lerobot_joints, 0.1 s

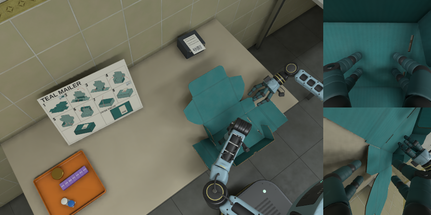R joints 49 39 -44 56 116 -81 -130, 565 -197 56, 4 87 -50, -62 41 67, 58, tips 18 -37 131, 19 37 131, -19 37 131, -19 -37 131. L joints 70 23 -83 90 72 -89 -27, 468 48 17, 0 0 -100, 5 100 0, 56, tips 18 36 131, 19 -36 131, -19 -37 131, -19 38 131. Torso joints 629. Base. Camera 344 538 1331, 33 -23 -92, -58 -81 -1
{"right_j1.pos": 49.2, "right_j2.pos": 38.7, "right_j3.pos": -44.2, "right_j4.pos": 55.5, "right_j5.pos": 115.7, "right_j6.pos": -81.0, "right_j7.pos": -129.7, "right_grip.pos": 52, "right_thumb_x.pos": 18.5, "right_thumb_y.pos": -37.4, "right_thumb_z.pos": 130.7, "right_index_x.pos": 18.6, "right_index_y.pos": 36.8, "right_index_z.pos": 131.2, "right_middle_x.pos": -18.6, "right_middle_y.pos": 37.0, "right_middle_z.pos": 131.2, "right_ring_x.pos": -18.6, "right_ring_y.pos": -37.0, "right_ring_z.pos": 131.4, "left_j1.pos": 70.5, "left_j2.pos": 22.6, "left_j3.pos": -83.3, "left_j4.pos": 89.6, "left_j5.pos": 71.8, "left_j6.pos": -88.9, "left_j7.pos": -26.7, "left_grip.pos": 50, "left_thumb_x.pos": 18.4, "left_thumb_y.pos": 36.3, "left_thumb_z.pos": 131.0, "left_index_x.pos": 18.6, "left_index_y.pos": -35.9, "left_index_z.pos": 130.8, "left_middle_x.pos": -18.6, "left_middle_y.pos": -37.3, "left_middle_z.pos": 130.9, "left_ring_x.pos": -18.6, "left_ring_y.pos": 37.7, "left_ring_z.pos": 131.3, "t1.pos": 628.6, "forward.pos": 0.0, "left.pos": 0.0, "turn_left.pos": 0.0}

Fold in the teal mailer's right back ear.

{"right_j1.pos": 49.1, "right_j2.pos": 36.9, "right_j3.pos": -47.1, "right_j4.pos": 58.0, "right_j5.pos": 115.8, "right_j6.pos": -76.4, "right_j7.pos": -127.6, "right_grip.pos": 52, "right_thumb_x.pos": 18.5, "right_thumb_y.pos": -37.4, "right_thumb_z.pos": 130.7, "right_index_x.pos": 18.6, "right_index_y.pos": 37.1, "right_index_z.pos": 131.4, "right_middle_x.pos": -18.6, "right_middle_y.pos": 37.8, "right_middle_z.pos": 131.1, "right_ring_x.pos": -18.6, "right_ring_y.pos": -36.9, "right_ring_z.pos": 131.5, "left_j1.pos": 69.5, "left_j2.pos": 22.7, "left_j3.pos": -83.9, "left_j4.pos": 89.1, "left_j5.pos": 71.1, "left_j6.pos": -87.5, "left_j7.pos": -26.9, "left_grip.pos": 53, "left_thumb_x.pos": 19.2, "left_thumb_y.pos": 34.1, "left_thumb_z.pos": 131.1, "left_index_x.pos": 18.6, "left_index_y.pos": -41.1, "left_index_z.pos": 131.8, "left_middle_x.pos": -18.6, "left_middle_y.pos": -34.8, "left_middle_z.pos": 131.0, "left_ring_x.pos": -18.6, "left_ring_y.pos": 39.1, "left_ring_z.pos": 131.7, "t1.pos": 628.1, "forward.pos": 0.1, "left.pos": -0.2, "turn_left.pos": 0.0}
